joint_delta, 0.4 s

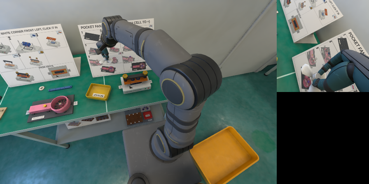R joints -7 6 15 96 6 41 -12, 495 195 200, 1 1 -100, 87 49 1, 4, tips 13 28 105, 13 52 106, 6 37 55. Torso joints 442. Base. Camera 7 143 600, 52 -13 -84, -23 -97 0

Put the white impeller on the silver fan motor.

R398560558447438491559496t500505499i501495499m500500501
